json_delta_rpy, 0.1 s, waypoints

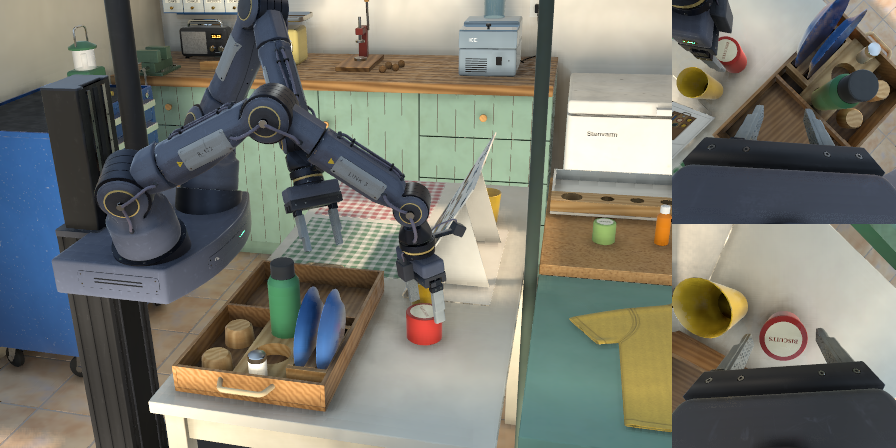R 642 -117 71, 11 9 -99, 64 -77 0, 91. L 427 -101 183, 31 -37 -88, -77 -64 0, 58. Base. Camera 894 -1523 844, -27 88 -38, 96 28 -4

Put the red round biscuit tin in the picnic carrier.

{"right": {"position": {"x": -2.6, "y": -1.6, "z": -25.5}}, "left": {"position": {"x": -0.2, "y": 0.1, "z": -0.2}, "rotation": {"roll": 0.1, "pitch": 0.0, "yaw": 0.1}}, "base": {"forward": -0.2, "left": -0.2, "turn_left": 0.0}}
